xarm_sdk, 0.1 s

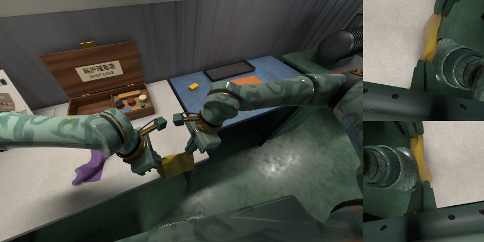R 334 -82 938, -7 36 -93, 98 18 -1, 3. L 324 25 937, 5 -31 -95, -98 -17 0, 2. Base. Head -12 52. Camera 146 -16 1348, 60 -13 -79, -21 -98 0
right.set_servo_cartesian([333.8, -82.5, 938.2, -179.6, -21.2, 100.0])
right.set_gripper_position(23)
left.set_servo_cartesian([323.7, 24.7, 936.7, 179.9, -18.6, -80.0])
left.set_gripper_position(18)
base.move(0.0, 0.0, 0.0)
head.move(-12.0, 52.1)

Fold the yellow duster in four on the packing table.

right.set_servo_cartesian([367.2, -76.3, 915.8, -179.8, -21.2, 100.0])
right.set_gripper_position(0)
left.set_servo_cartesian([358.1, 30.7, 914.3, 180.1, -18.7, -80.1])
left.set_gripper_position(0)
base.move(-0.1, 0.0, 0.0)
